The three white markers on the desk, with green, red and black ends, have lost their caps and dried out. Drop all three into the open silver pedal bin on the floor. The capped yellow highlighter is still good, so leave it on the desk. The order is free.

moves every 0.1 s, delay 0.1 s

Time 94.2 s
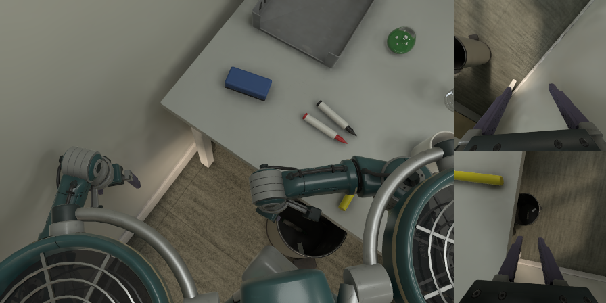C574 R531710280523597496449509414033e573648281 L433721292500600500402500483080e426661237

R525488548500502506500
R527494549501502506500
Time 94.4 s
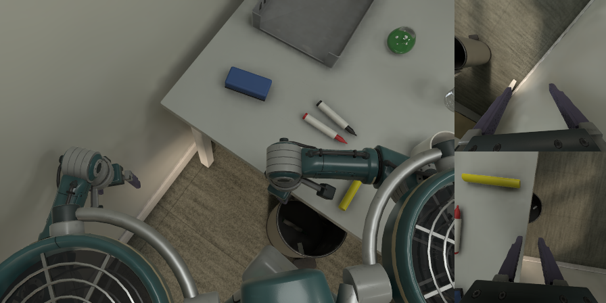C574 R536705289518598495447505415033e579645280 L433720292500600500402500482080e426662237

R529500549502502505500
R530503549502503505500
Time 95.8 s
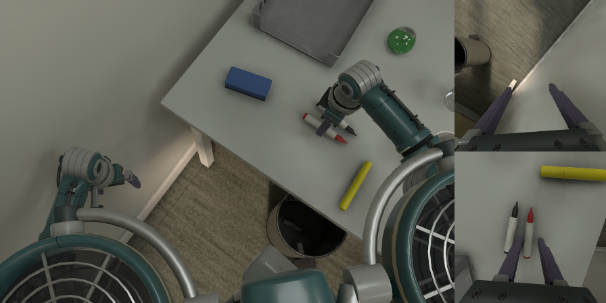C574 R558708328499600500441500419033e585647279 L433720292500600500402500482080e426662237

R500514500
R500512500500501500475
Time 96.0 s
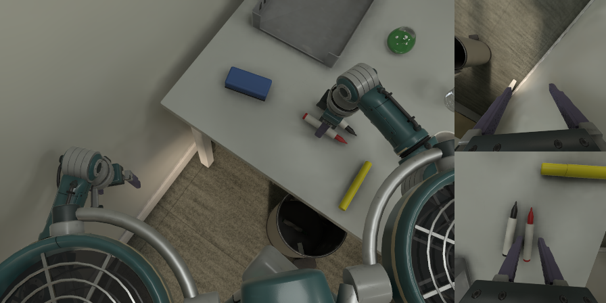C574 R558710328499600500441500419033e585648279 L433720292500600500402500482080e426662237

R500508500
R500504500
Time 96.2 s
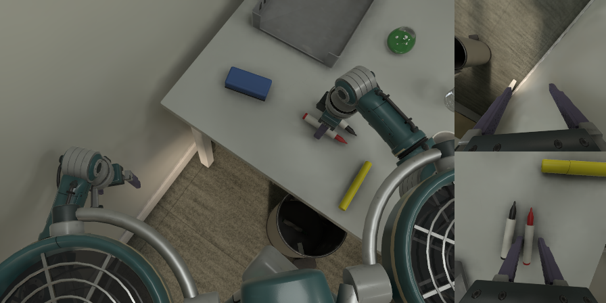C574 R558713328499600500440499420033e585649279 L433720292500600500402500482080e426662237

hold
hold
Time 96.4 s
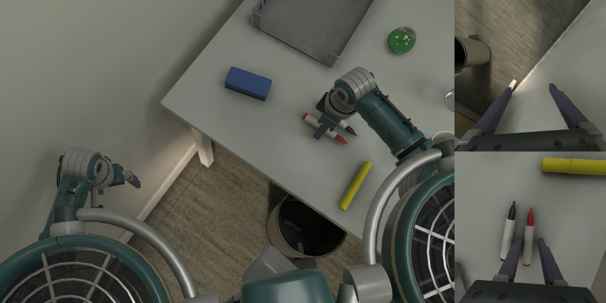C574 R558713328499600500440500420024e585650279 L433720292500600500402500482080e426662237

hold
hold
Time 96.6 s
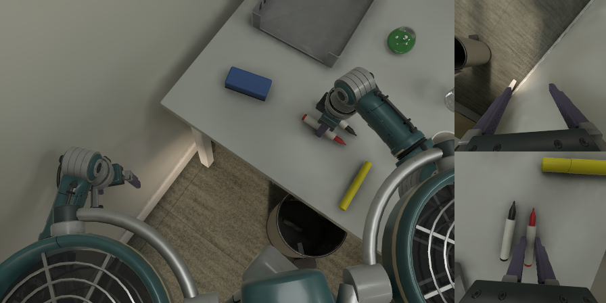C574 R558713328499600500440500420017e585650279 L433720292500600500402500482080e426662237

hold
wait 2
R499487499
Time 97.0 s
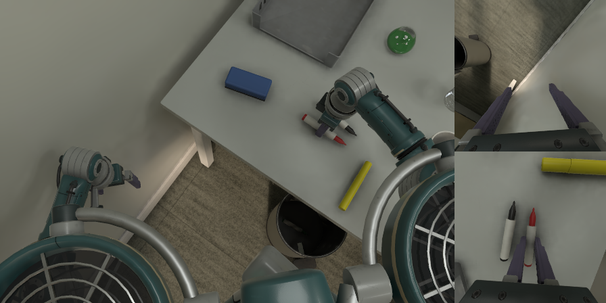C574 R558713328499600500440500420017e585650279 L433720292500600500402500482080e426662237

R497476495500499499500
R489476480500498497500
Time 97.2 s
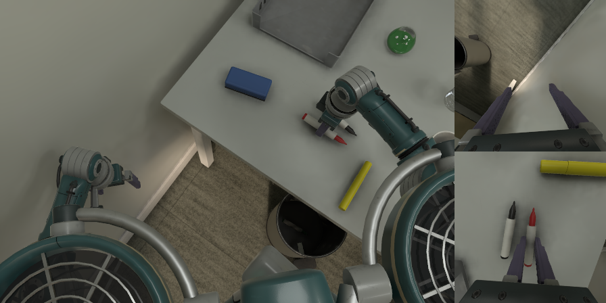C574 R558710327499600500440500420017e585649279 L433720292500600500402500482080e426662237

R480485463500497495500
R475490453499497494500
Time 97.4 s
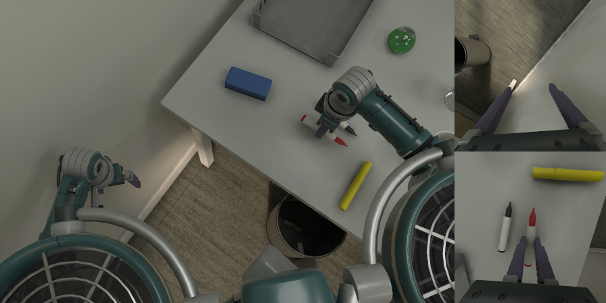C574 R554705320503600501442503418017e589646278 L433720292500600500402500482080e426662237

R474492450499496494500
R474494450499496494500e495493502
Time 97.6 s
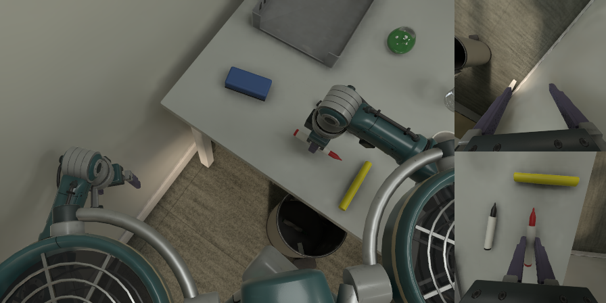C574 R550703312507600501444505417017e590646278 L433721292500600500402500482080e426662237

R475498449499496493500e487496504
R475504449499496493500e482502505
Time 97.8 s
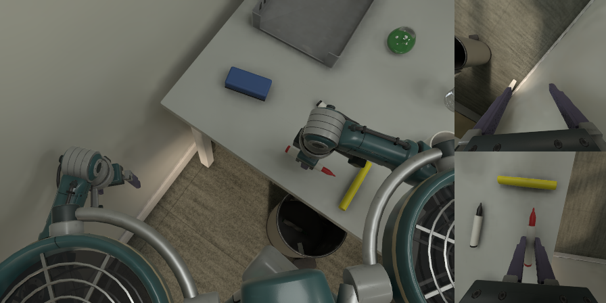C574 R543702299513599502448509415017e588644278 L433720292500600500402500482080e426661237

R477510451499497493500e475505506
R481519455499497493500e473508505
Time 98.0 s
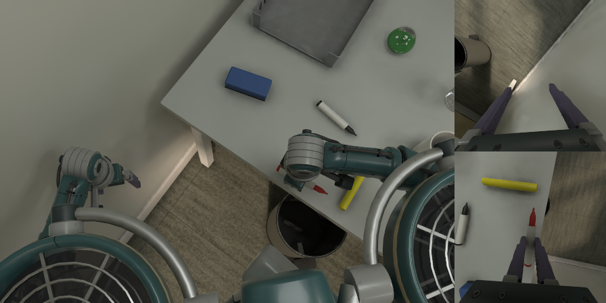C574 R538704289518598503450512414017e583645280 L433721292500600500402500483080e426661237

R484527460500496493500e470507504
R490537467500496493500e472511502
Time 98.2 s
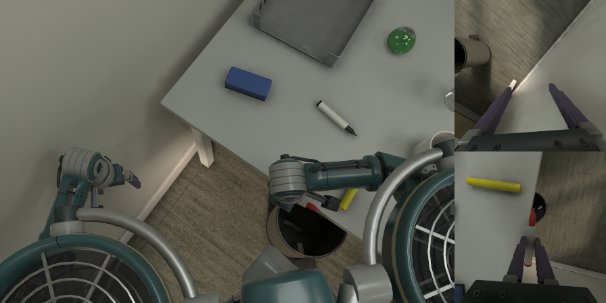C574 R535709281523597504454515413017e577647280 L433720292500600500402500482080e426661237

R496545475501497492500
R502551482502497493500
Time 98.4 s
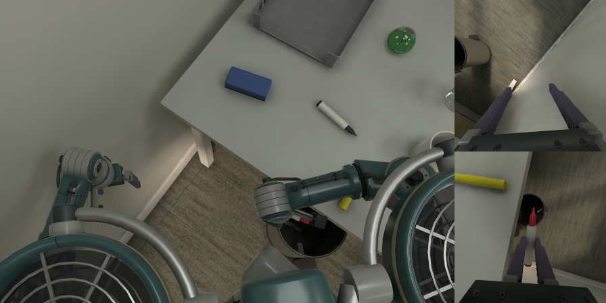C574 R534716276528596505456517412017e574648280 L433721292500600500402500482080e426661237

R505553488503496494500
R509554493503495494500
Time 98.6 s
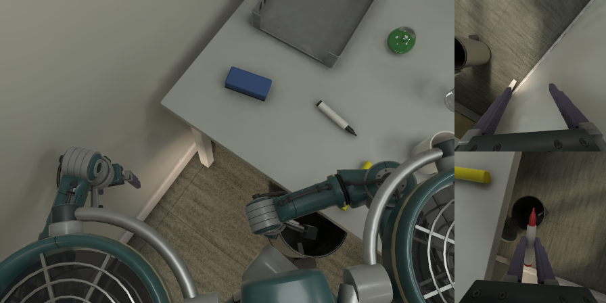C574 R535727273533594507459521411017e569654280 L433720292500600500402500482080e426661237

R511554496504495494500
R513554499505495495500
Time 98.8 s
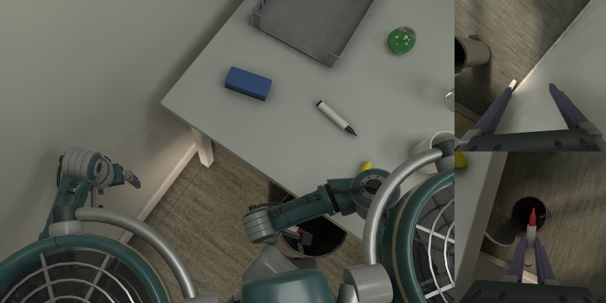C574 R537739272537592510463525410017e566661278 L433720292500600500402500482080e426661237

R516554501505495496500
R518553503506494496500
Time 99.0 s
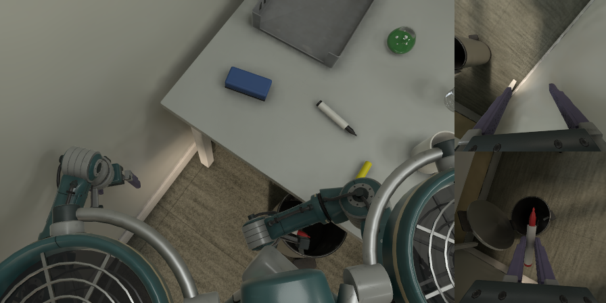C574 R541753272541590516468530410017e563671273 L433720292500600500402500482080e426661237

R519552504506494497500
R520552505506494498500
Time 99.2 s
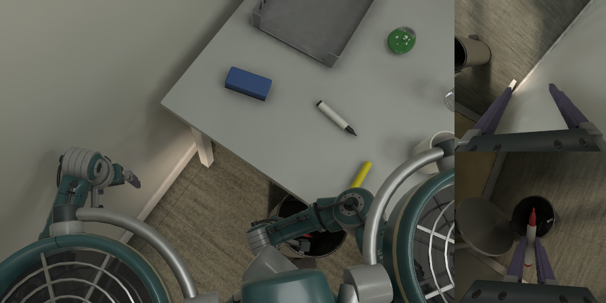C574 R544762272542588521472534410017e562674272 L433720292500600500402500482080e426661237

R521551505506494500500e507533473
R523550506506494501500e512534469
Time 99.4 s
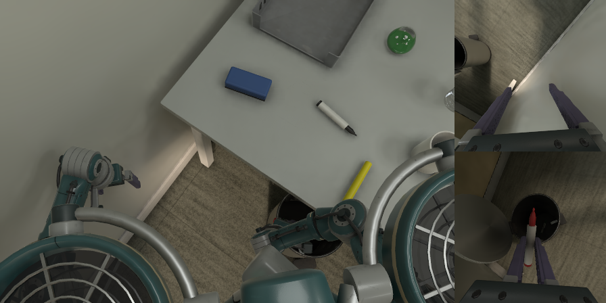C574 R549775274542586527478539411017e563684264 L433720292500600500402500482080e426661237

R527549506505494501500e510530469
R527546507505493503500e509524470
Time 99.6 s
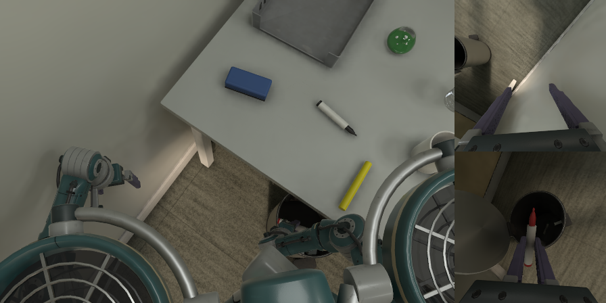C574 R554783275541586531480542411017e564688260 L433721292500600500402500482080e426661237

R527541508504493505500e507519471
R527535507503493507500e508514475
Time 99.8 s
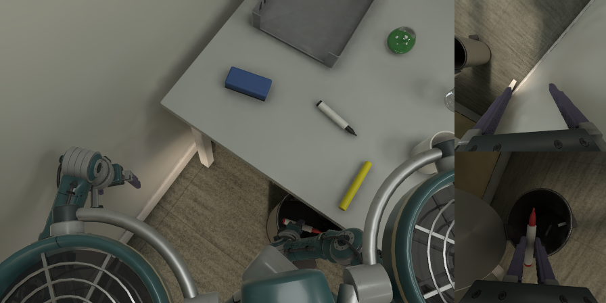C574 R561795277537585537485545412017e566695251 L433720292500600500402500482080e426661237

R524528506503494507500e507511479
R515516504502496505500e505507486
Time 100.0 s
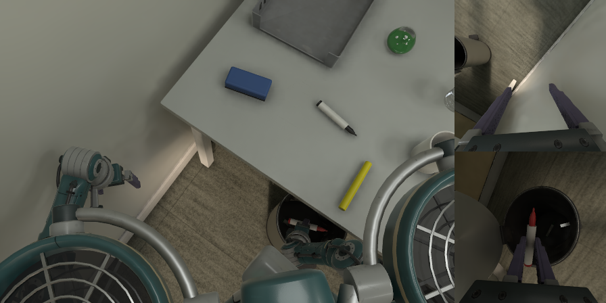C574 R565800278532586539486545412017e566696248 L433720292500600500402500482080e426661237

R505506502
R500501501
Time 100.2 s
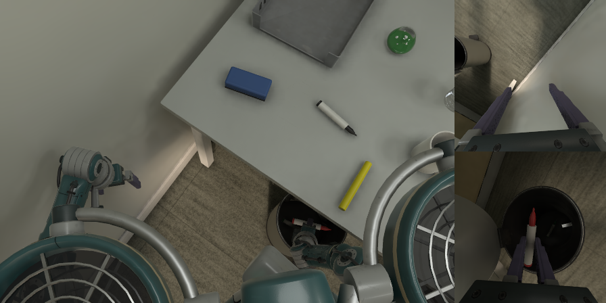C574 R568802278528587541487546412017e568698245 L433721292500600500402500482080e426661237

hold
hold
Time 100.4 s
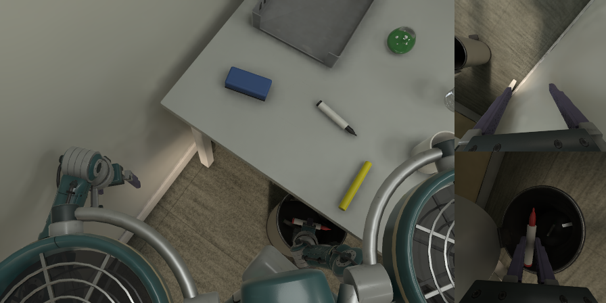C574 R567803278528587541487546412017e567698244 L433720292500600500402500482080e426661237

R501500500500500500516
hold
hold
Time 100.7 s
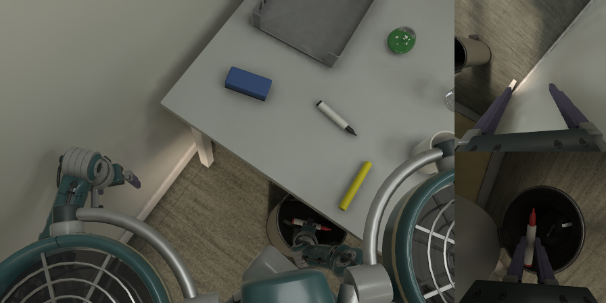C574 R568803278528587541487546412017e567698244 L433720292500600500402500482080e426661237

hold
hold
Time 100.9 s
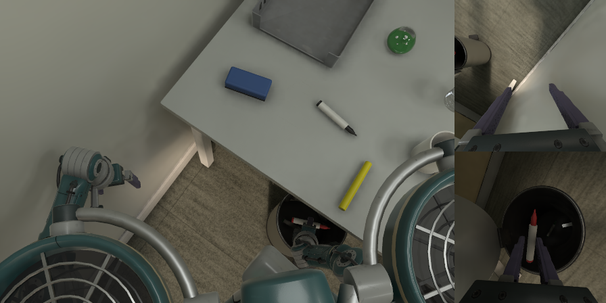C574 R568803278528587541487546412028e567698244 L433720292500600500402500482080e426661237

hold
R495494498499502499500
